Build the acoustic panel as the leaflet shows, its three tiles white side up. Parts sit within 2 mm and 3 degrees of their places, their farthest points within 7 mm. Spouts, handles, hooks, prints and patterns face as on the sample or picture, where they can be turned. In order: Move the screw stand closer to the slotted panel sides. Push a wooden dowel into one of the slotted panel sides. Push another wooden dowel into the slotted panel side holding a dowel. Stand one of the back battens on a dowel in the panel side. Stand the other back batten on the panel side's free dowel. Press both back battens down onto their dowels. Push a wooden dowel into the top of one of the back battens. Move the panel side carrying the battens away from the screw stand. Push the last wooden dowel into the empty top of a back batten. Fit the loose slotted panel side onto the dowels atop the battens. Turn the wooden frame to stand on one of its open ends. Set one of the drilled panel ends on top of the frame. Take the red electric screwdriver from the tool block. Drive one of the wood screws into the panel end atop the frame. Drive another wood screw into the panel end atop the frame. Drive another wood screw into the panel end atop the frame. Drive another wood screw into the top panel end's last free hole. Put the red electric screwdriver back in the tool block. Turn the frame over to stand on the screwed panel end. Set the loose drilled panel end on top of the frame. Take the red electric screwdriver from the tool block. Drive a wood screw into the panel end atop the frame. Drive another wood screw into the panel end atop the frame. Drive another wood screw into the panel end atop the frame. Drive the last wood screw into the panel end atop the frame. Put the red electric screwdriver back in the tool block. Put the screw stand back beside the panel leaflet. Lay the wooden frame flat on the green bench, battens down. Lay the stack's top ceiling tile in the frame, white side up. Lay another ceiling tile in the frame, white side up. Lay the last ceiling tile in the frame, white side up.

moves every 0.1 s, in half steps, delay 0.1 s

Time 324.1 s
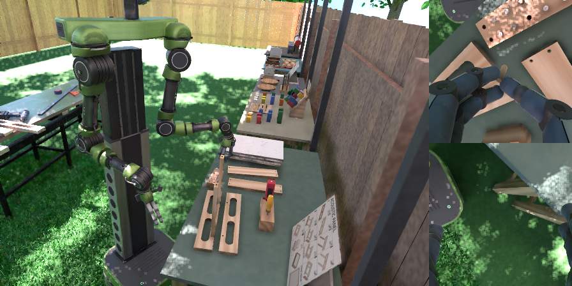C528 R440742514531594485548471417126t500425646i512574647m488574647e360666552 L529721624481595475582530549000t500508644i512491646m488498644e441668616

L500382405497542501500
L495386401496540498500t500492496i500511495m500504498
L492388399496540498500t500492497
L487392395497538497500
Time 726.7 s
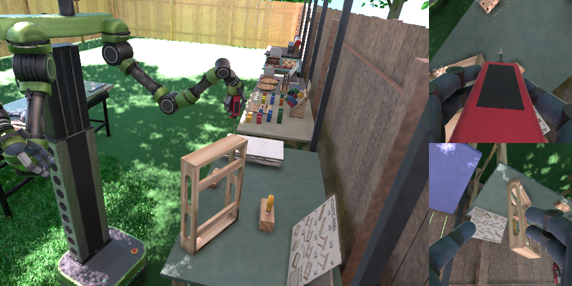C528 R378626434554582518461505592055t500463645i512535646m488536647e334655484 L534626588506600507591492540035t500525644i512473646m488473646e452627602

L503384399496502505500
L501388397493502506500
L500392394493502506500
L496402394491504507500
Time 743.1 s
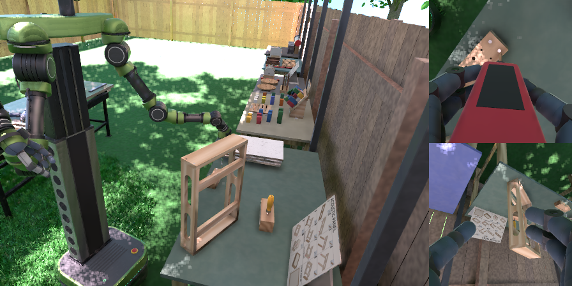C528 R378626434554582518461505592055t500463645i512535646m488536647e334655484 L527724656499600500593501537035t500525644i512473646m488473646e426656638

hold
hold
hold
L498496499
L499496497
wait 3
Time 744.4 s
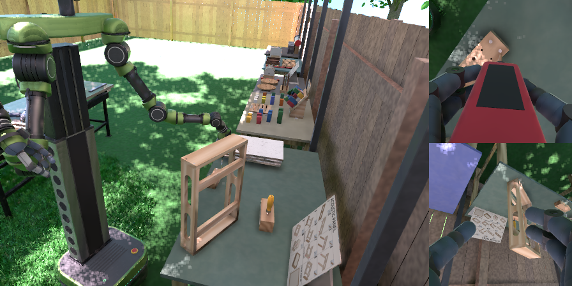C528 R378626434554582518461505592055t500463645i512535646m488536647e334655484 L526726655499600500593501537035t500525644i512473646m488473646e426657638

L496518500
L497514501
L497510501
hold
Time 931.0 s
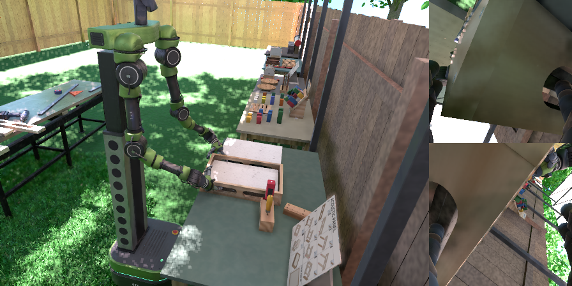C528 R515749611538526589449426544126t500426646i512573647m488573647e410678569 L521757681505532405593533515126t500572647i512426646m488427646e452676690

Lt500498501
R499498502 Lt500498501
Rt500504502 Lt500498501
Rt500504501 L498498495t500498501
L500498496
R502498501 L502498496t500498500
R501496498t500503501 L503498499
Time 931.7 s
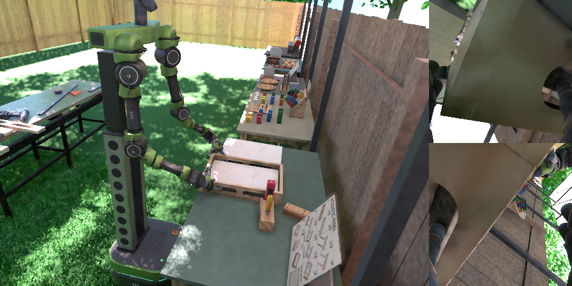C528 R515750611538526589449426544126t500427646i512573647m488573647e410678569 L521757681504532405593532515126t500574646i512426646m488427646e452676690

R502496496 Lt500499500
hold
Rt500502501
Rt500501501
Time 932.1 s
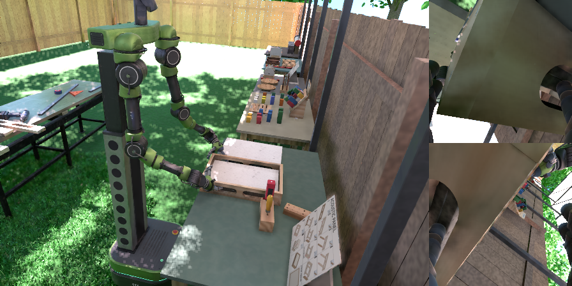C528 R516749611538526589449426543126t500428646i512573647m488573647e411678569 L522757681504531405593533515126t500574646i512426646m488427646e453676690

Rt500500501 Lt500500501
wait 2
Rt500501500
Rt500500499 Lt500499500
R497500501
L496498498
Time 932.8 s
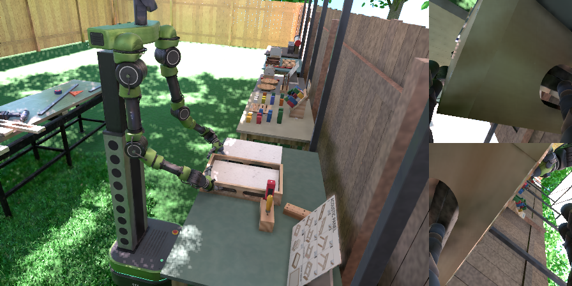C528 R516749611538526589448426543126t500426646i512573647m488573647e411678569 L522757681504531405593533515126t500575646i512426646m488427646e453676690

hold
R496498500t500499500 L494498500
hold
hold
Lt500499500
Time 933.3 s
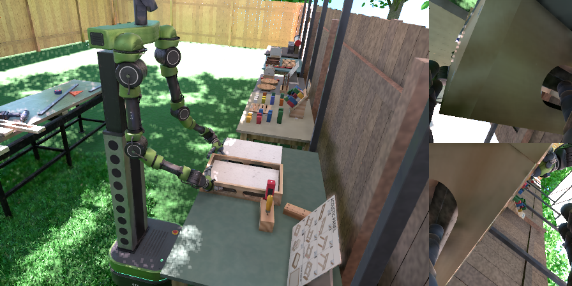C528 R515749611538526589448426543126t500425645i512573647m488573647e410678569 L521757681504531405593533514126t500574646i512426646m488427646e453676690

hold
Rt500501501
hold
hold
R499500502
hold
Rt500501500
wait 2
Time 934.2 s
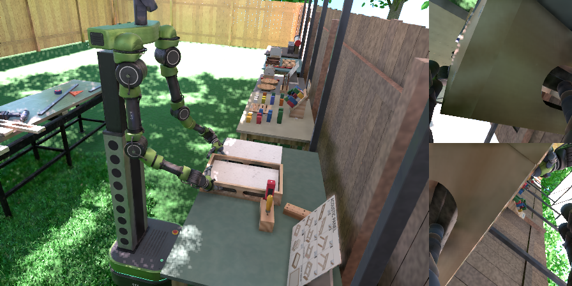C528 R515749611538526589448426543126t500425646i512573647m488573647e411678569 L521757681504531405593533514126t500575645i512426646m488427646e453676690

R497498497 L500498500
R496498494 L499498502
R496498490 L500498504
R496498490 L500498506
L500498506
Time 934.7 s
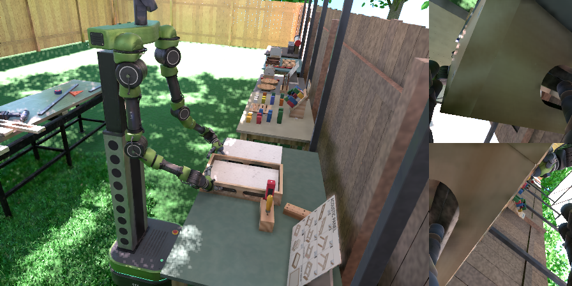C528 R515749610538526589448426543126t500426646i512573647m488573647e410678569 L521757681504531405593533514126t500574646i512426646m488427646e453676691

R496500494t500499500 Lt500501500
R497500497
hold
hold
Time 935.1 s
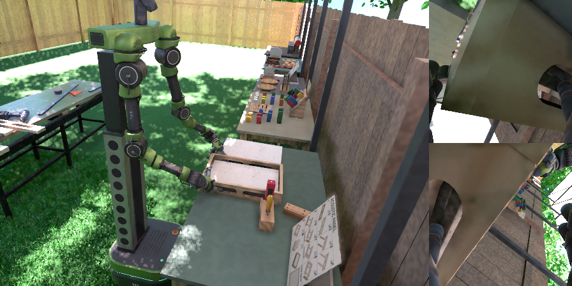C528 R515749609537526589448426543126t500425646i512573647m488573647e410678569 L521757682504531405593533514126t500575645i512426646m488427646e454676691

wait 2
R492498484 L494492515
R485496468498498499500 L492484531
R482486460494496500500 L488476545
R484472461488492497500 L486470550
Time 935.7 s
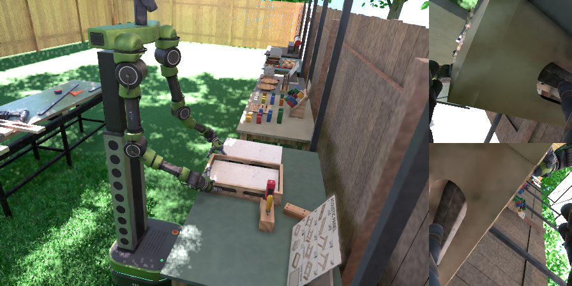C528 R514749606537526589448426543126t500425646i512573647m488573647e409678569 L521755686504531405593532514126t500575645i512426646m488427646e453675692

R490456472480486496500 L488460540
R498446480474482494500 L490448528
R502444486468478493500 L495428517503500499500
R505448487462476493500 L499410508505502498500
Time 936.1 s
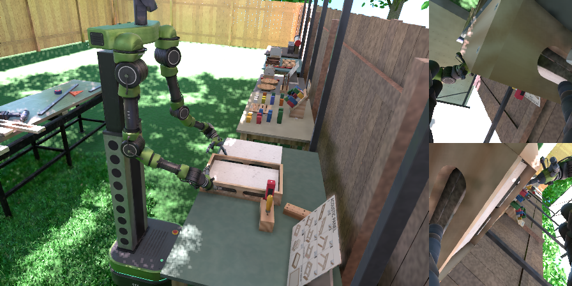C528 R513742603531536588443433547126t500425646i512573647m488573647e406678569 L519748691504532405594532515126t500575645i512426646m488427646e450676691

R506458490460474492500 L506412502516508493500
R506468490458472491500 L512426496528514490500
R506474492458472491500 L520450493538518487500
R508476492456472491500 L525468491543520485500
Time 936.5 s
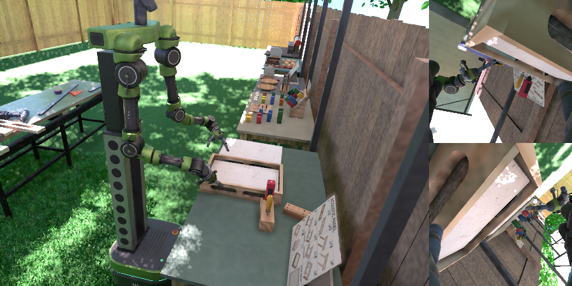C528 R514737601519555581432448552126t500425646i512573647m488573647e406678569 L521737691499545411596526512126t500575645i512426646m488427646e445678685

R507478494456472491500 L526480489543520485500
R506478496456472491500 L526484489545520484500
R506480496458472491500 L524486488545520484500
R506480496458472491500 L524488488545522484500
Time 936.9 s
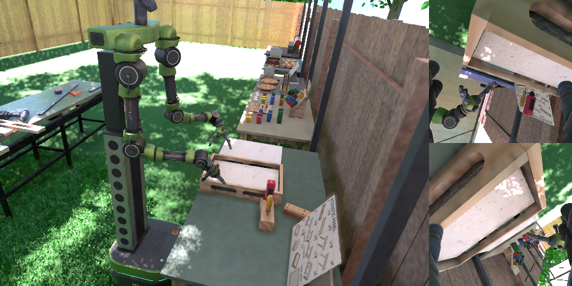C528 R515735600512570570423462551126t500425646i512573647m488573647e409678569 L525735690495563422598517508126t500575645i512426646m488427646e443678682

R507486499457472493500 L524490488545522484500
R508494501456470492500 L526494489545522484500
R507502505456470492500 L524498488545520484500
R508506506456470491500 L524504488545520484500
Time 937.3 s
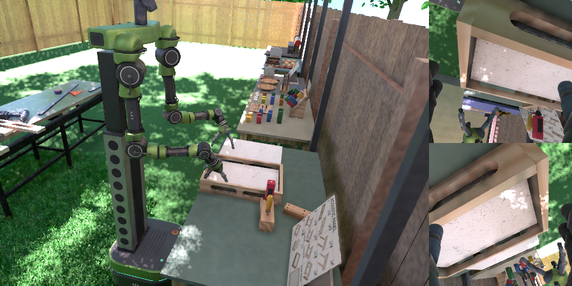C528 R516734600505584554415476546126t500425646i512573647m488573647e412678569 L529735689493580440600508499126t500575645i512426646m488427646e441678679

R508510508458472491500 L524506488547520485500
R507512509458472491500 L524508488547520485500
R507512509458472491500 L522508488547522485500
R509512510456472491500 L522510488545522484500
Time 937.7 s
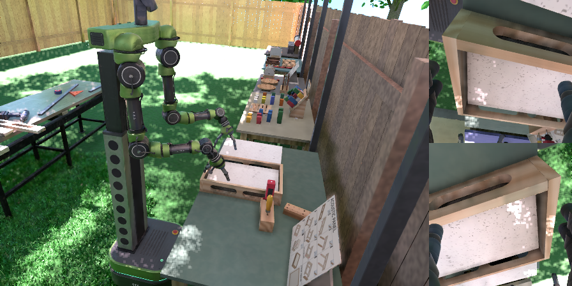C528 R517736601503594535408489537126t500425646i512573647m488573647e415678569 L533736688494592462599502490126t500575645i512426646m488427646e439678678

R507514509458472491500 L522510488544520483500
R507514509460474492500 L522510489541518484500
R506510507468478493500 L517508490535516488500
R504508506474484494500 L512506492528512490500
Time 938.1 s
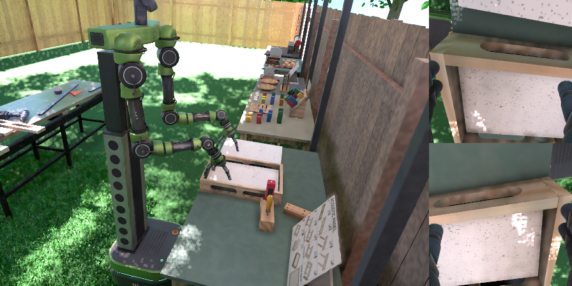C528 R519738601503599515403499525126t500425646i512573647m488573647e418678571 L537738687499599483598498480126t500575645i512426646m488427646e437678677

R501504503484490496500 L507502494518508494500
hold
hold
hold
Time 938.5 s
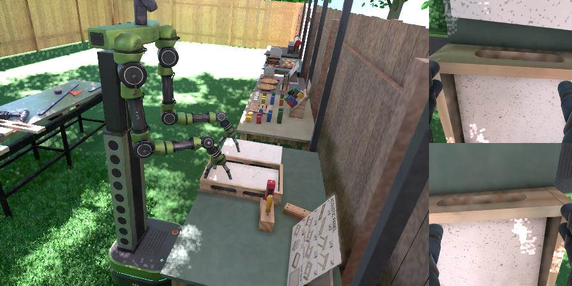C528 R519739602504600508402503520126t500425646i512573647m488573647e418678571 L538739686500600491597497476126t500575645i512426646m488427646e436678676

hold
L498500499 B500502500
B501508500
B502517500
B503527500
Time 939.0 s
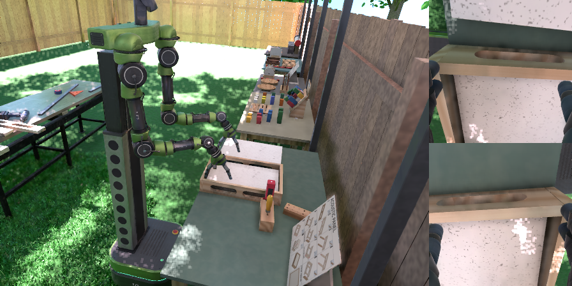C528 R519739603505600508402503520126t500425646i512573647m488573647e419678574 L538738688501600491597497476126t500575645i512426646m488427646e437678679

B504536500
B505544500
B506551500
B507557500
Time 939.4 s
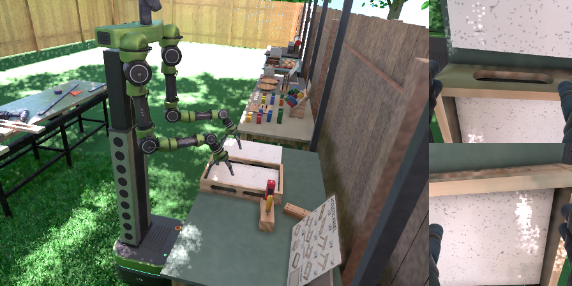C528 R525739618504600508402503520126t500425646i512573647m488573647e425678590 L543739702501600491597497476126t500575645i512426646m488427646e443678695

B507561500
B507564500
B508567501
B508568501
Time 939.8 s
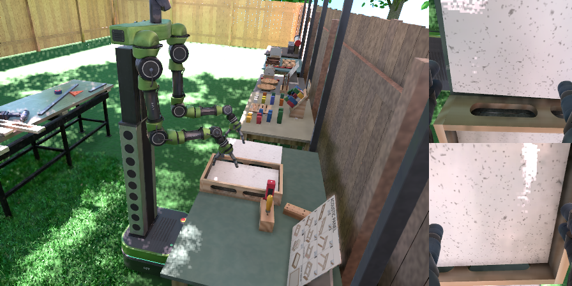C528 R533739642504600508402503520126t500425646i512573647m488573647e433678615 L552739727501600491597497476126t500575645i512426646m488427646e451678720

B508567500
B507565500
B507561500
B507556500
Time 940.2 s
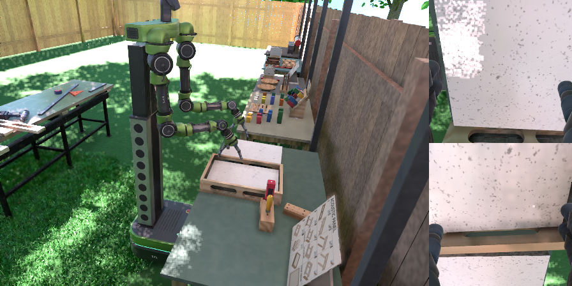C528 R542739668504600508402503520126t500425646i512573647m488573647e442678640 L561739753500600491597497476126t500575645i512426646m488427646e460678746

B506550500
B505544500
B504536500
B504528500
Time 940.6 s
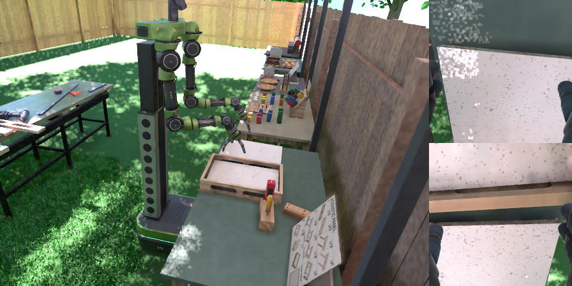C528 R549739687504600508402503520126t500425646i512573647m488573647e448678657 L568739772500600491597497476126t500575645i512426646m488427646e466678763

B502518500
B501509500
hold
hold
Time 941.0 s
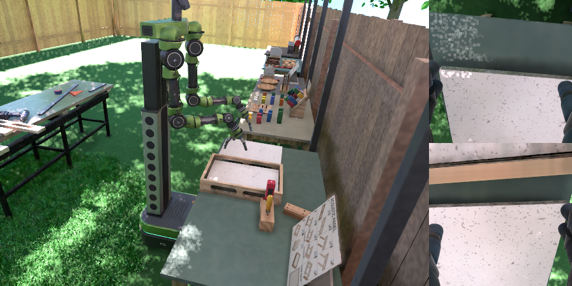C528 R551739693504600508402503520126t500425646i512573647m488573647e450678662 L570739778500600491597497476126t500575645i512426646m488427646e468678768

hold
hold
hold
hold
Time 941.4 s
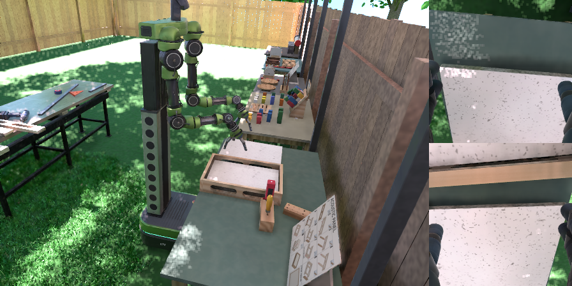C528 R551739693504600508402503520126t500425646i512573647m488573647e450678662 L570739778501600491597497476126t500575645i512426646m488427646e468678768

hold
hold
hold
R495512513 L489510506502504501500
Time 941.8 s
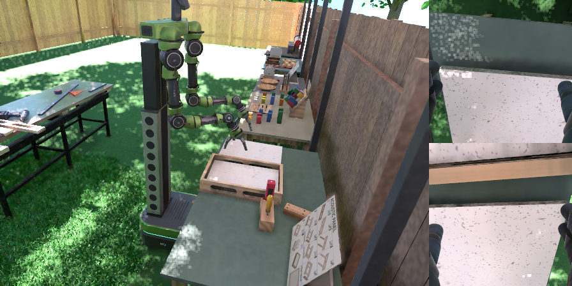C528 R551739693504600508402503520126t500425646i512573647m488573647e450678662 L570739778501600491597497476126t500575645i512426646m488427646e468678768

R491526527502496501500 L481524514501510503500
R477548523501490503500 L473548523500514504500
R465562512500484504500 L470564525500514504500
R465566496500484504500 L476566522
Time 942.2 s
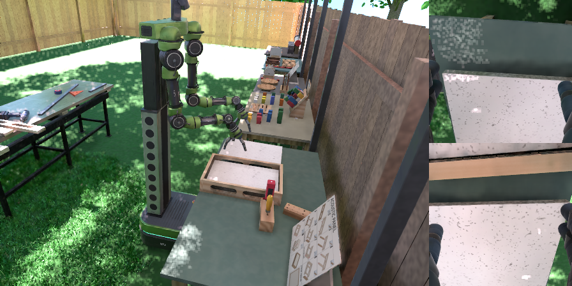C528 R549743696503600508402502518126t500425646i512573647m488573647e450678662 L567743780499600491596499472126t500575645i512426646m488427646e468678768

R472558490 L482558512
R484540491 L491538505
hold
R496508498500498500500
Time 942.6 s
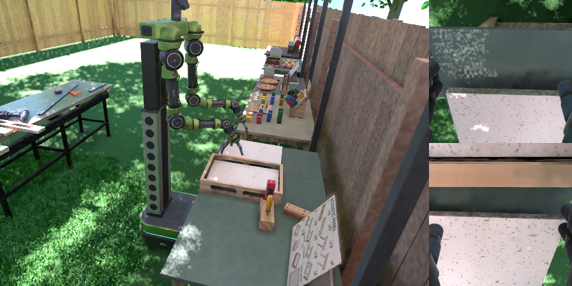C528 R545752695501600509401500512126t500425646i512573647m488573647e448678662 L565752782497600492595500469126t500575645i512426646m488427646e469678768

hold
hold
hold
R487508495500506500500 L491506485500502500500
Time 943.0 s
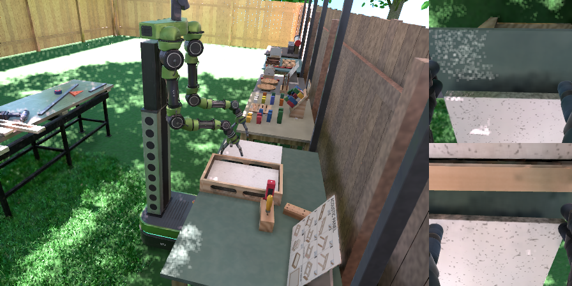C528 R545752695501600509401500511126t500425646i512573647m488573647e448678662 L565752782497600492595500469126t500575645i512426646m488427646e469678768

R478516491500510500500 L485514474
R472530490500512500500 L482526465
R473536491501512498500 L482534465
R481540494 L487540473
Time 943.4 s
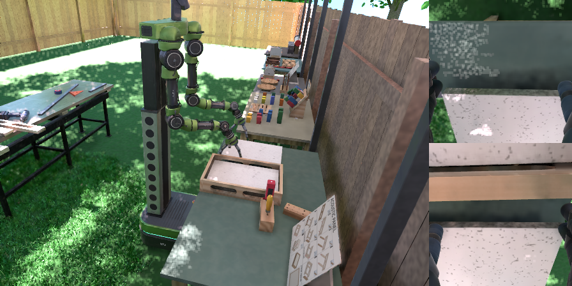C528 R542756694501600509401500516126t500425646i512573647m488573647e446678661 L563755778497600492595500468126t500575645i512426646m488427646e467678767

R488538497500504500500 L492542484
R496528505500498500500 L493532486500502500500
R503516514500496500500 L495518485500506500500
R505506519500494500500 L493506480
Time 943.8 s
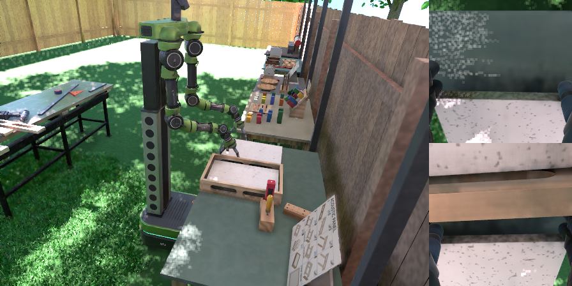C528 R541761695502600509401500517126t500425646i512573647m488573647e447678661 L562761775497600492594500467126t500575645i512426646m488427646e467678767

R504502521 L492500477500506500500
R502500520500496500500 L491498479
R502498520t500501500 L492500477
L491500479
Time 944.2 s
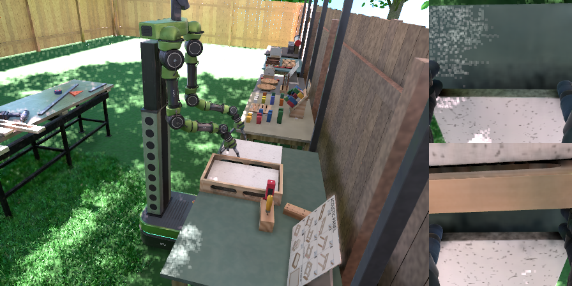C528 R541761696502600507402500517126t500424645i512573647m488573647e448678662 L562761774497600493595500467126t500574646i512426646m488426646e466678767

Rt500502500
R506496518
Lt500502499m500501501
Rt500502501
Rt500502501
R506494518 L488498482t500503498
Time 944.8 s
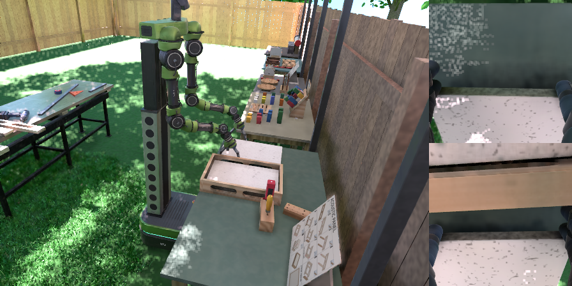C528 R541761696501600507402500518126t500425645i512573647m488574646e448678662 L562761774498600493595500468126t500573646i512426646m488425646e466678767

R506482518 L488486482496508500500m500502501
R506466518503492497500t500503501m500499501 L488470482
R505442519 L490448483496508498500t500504499m500503501
R505420519504492495500 L490428483495508496500t500505498
R505404519503492493500t500499500m500495502 L490412483t500506498m500505501
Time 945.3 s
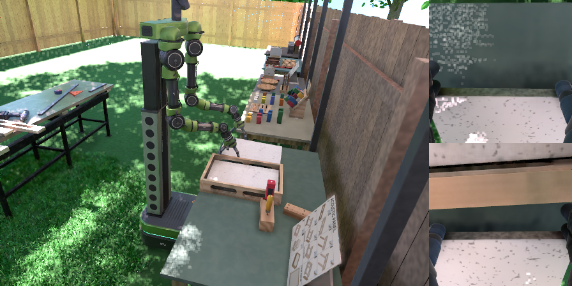C528 R541758696501600506402500518126t500428646i512573647m488577645e447678661 L562757774497600494595501467126t500572646i512426646m488424646e464678767

R505396519504492491500 L490404483494506493500t500507497
R506400518t500498500m500494503 L490408483494506493500
R506410518504490491500t500498499m500493502 L492418484494506493500t500507497m500505502
R506426518t500497499 L492434482
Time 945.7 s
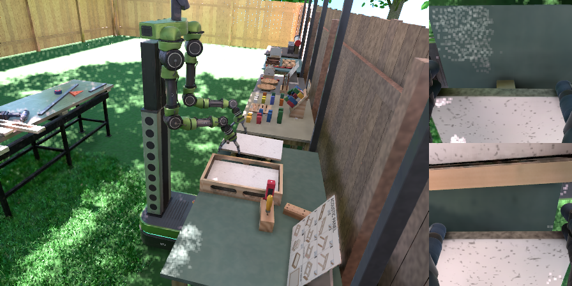C528 R541744696503600506402501519126t500428647i512573647m488576646e444678660 L562743774499600493595499467126t500573646i512426646m488425646e461678766

R505440519503492493500m500493502 L492450482t500507497
R505458519t500498499 L492466484m500505502
Rt500498499m500494502 L492480484t500507497
hold
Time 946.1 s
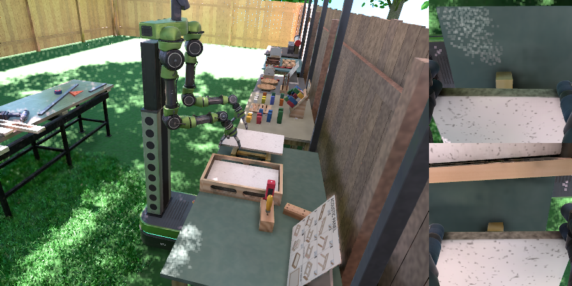C528 R541737696504600506402503519126t500426646i512573647m488574646e443678660 L562736774500600493595498467126t500574646i512426646m488427646e460678766

hold
Rt500498499
hold
Rm500494503 Lm500503501
B499495500
Lt500505497m500502501 B498486500
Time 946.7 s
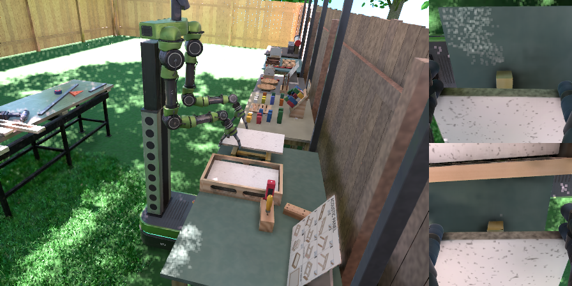C528 R541737696503600506402502519126t500425645i512573647m488574647e443678659 L562736774500600493594498467126t500575645i512426646m488428647e460678766

B497474500
Rm500494502 L489494474495506496500 B496464500
R503488508 B495455499
B494447499
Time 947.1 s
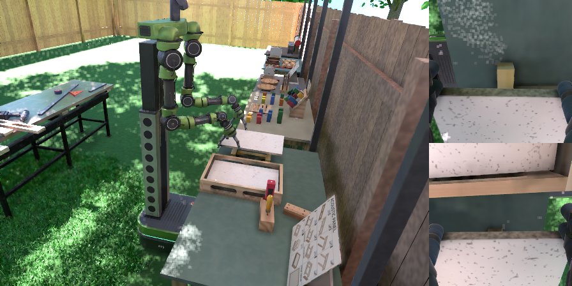C528 R538737686503600506402502518126t500425645i512573647m488573647e438678646 L558736764500600493595498467126t500575645i512426646m488427647e455678753

B493440499
Lm500502501 B492434500
B492431499
B492429499
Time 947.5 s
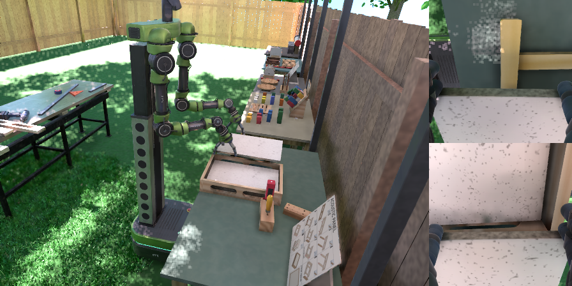C528 R528737658503600506402502519126t500425645i512573647m488573647e430678622 L549736736500600493594498467126t500574645i512426646m488427647e447678728

Lt500506498 B492428499
Rt500499500m500494501 B492429500
B492432499
Rm500495501 Lm500502501 B492436499
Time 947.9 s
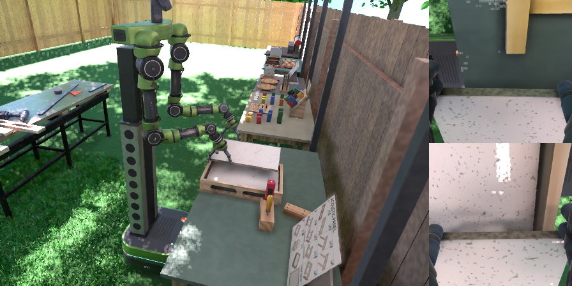C528 R518737630503600506402502519126t500425646i512573647m488573646e420678594 L539735707500600493594498467126t500575646i512426646m488427647e437678701

B493442499
Rm500495502 B494449500
Rt500499499 Lm500502501 B495458500
B496467500
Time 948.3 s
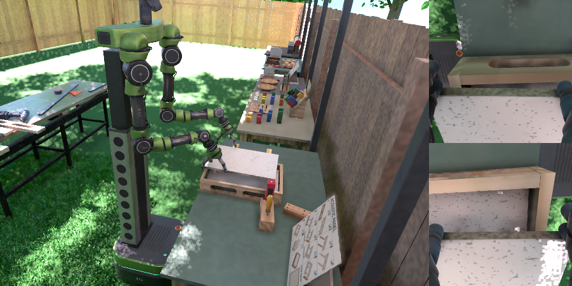C528 R511737611504600506402502519126t500425646i512573647m488573646e413678574 L532735688500600493594498467126t500574646i512426646m488427647e430678680

Rt500499499 L494500489 B498478500
B499488500
hold
Rm500494503 Lt500506497
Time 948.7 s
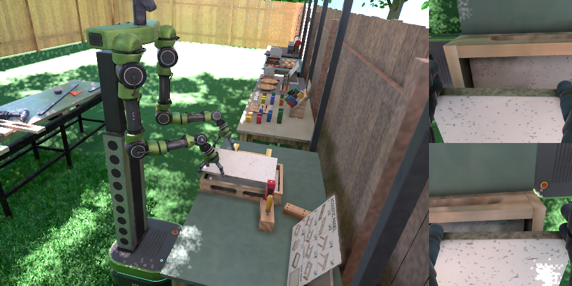C528 R509737603504600506402502519126t500426645i512573647m488574646e411678568 L530735681500600493594498467126t500574646i512426646m488427647e428678674

hold
hold
hold
Lm500502500
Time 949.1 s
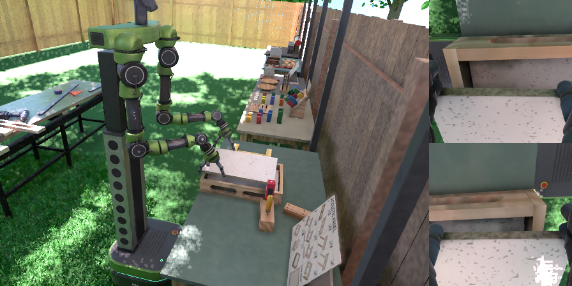C528 R509737604503600506402502519126t500426645i512573647m488574647e411678568 L530736682500600493594498467126t500574646i512426646m488427647e428678674

hold
Rm500493502
hold
Lt500506497
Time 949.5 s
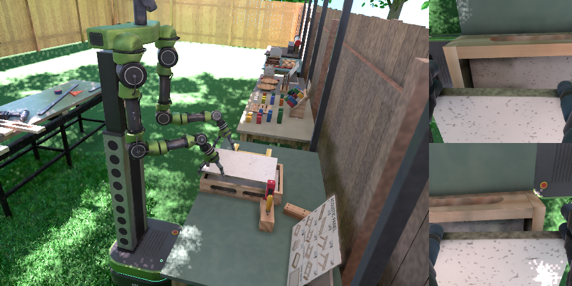C528 R509737603503600506402502519126t500426645i512573647m488574647e411678568 L530736681500600493594497467126t500575646i512426646m488427646e428678674

hold
hold
R508488518 L492498484m500501501
R521486524503488493500 L498496488495504496500
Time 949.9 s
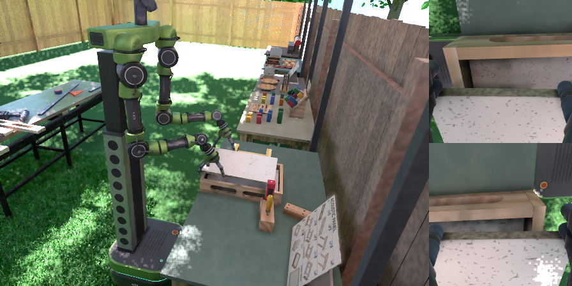C528 R509737604503600506402502519126t500425645i512573647m488574647e411678568 L530736681500600493594497467126t500575646i512426646m488427646e428678674

R533482529501486492500 L505496498493502495500
R543480533501484492500 L510496502493500495500
R543480533501484492500 L510496502491500496500
R533484529
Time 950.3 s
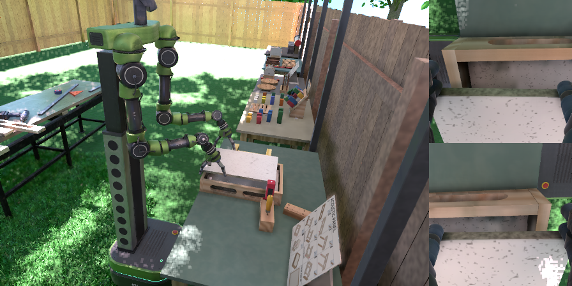C528 R512736605504600505401503516126t500425645i512573647m488574647e415678570 L531736683501600492595497469126t500574646i512426646m488426647e430678675

hold
L495496485495506496500
Lt500506497
Rt500499500
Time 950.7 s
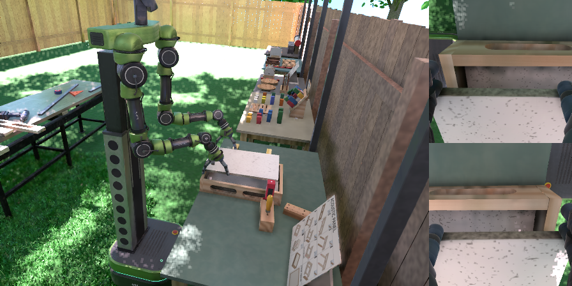C528 R515736606504600505401504514126t500425645i512573647m488574647e416678570 L533735685502600491596496471126t500574646i512426646m488426647e430678675

R505488519
R505488519504492495500
R505492519504492500500 L494502482497508501500t500507497
R508498518505492504500 L494506482498508506500m500502501
